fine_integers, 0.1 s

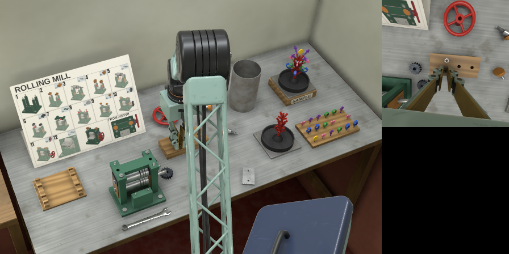R -237 -696 55, 0 0 -100, -100 7 0, 12. Base. Camera 411 469 1611, -34 -58 -74, -88 47 4
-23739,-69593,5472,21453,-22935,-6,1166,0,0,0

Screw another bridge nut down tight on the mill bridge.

-23517,-69367,6772,21849,-22557,-6,0,12,-8,1
